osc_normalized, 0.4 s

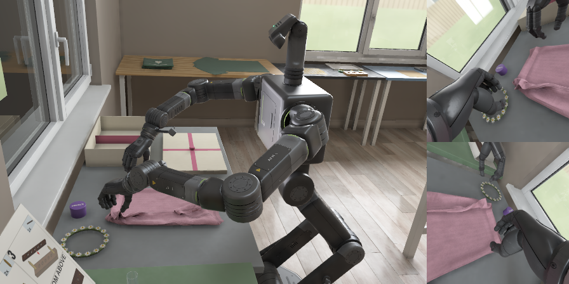R 539 -98 109, 5 5 -100, 70 71 7, 27, tips 15 27 124, 21 69 125, 4 68 125, -13 68 121, -27 71 110. L 596 140 117, 13 -12 -98, -76 63 -18, 26, tips 15 -27 124, 21 -68 125, 4 -69 125, -13 -68 122, -28 -69 109. Base. Camera 475 1173 812, -16 -90 -41, -99 15 5

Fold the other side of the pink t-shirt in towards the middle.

[0.229, -0.033, -0.151, -0.007, 0.006, -0.300, 0.68, -0.001, 0.030, -0.005, 0.000, -0.029, -0.002, 0.000, -0.046, 0.000, 0.000, -0.028, 0.000, -0.001, -0.038, -0.006, -0.117, -0.048, -0.166, -0.089, -0.089, -0.195, 0.69, -0.001, -0.036, -0.011, 0.000, 0.020, -0.003, 0.000, 0.014, -0.003, 0.000, 0.026, 0.000, -0.001, 0.026, 0.000, 0.000, 0.000, 0.000]
